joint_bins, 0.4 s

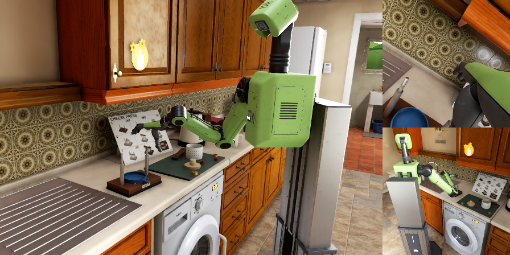R joints 2 43 130 -92 57, 476 -385 214, 26 -20 -94, 71 -63 33, 96, tips 14 -36 107, 21 129 107, 4 128 110, -13 128 106. Torso joints 922. Base. Camera 489 988 605, -15 -96 -22, -99 15 4

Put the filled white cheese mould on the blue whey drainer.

127 129 129 128 130 255 128 128 128 128 128 128 128 128 128 129 129 127 128 128 128 121
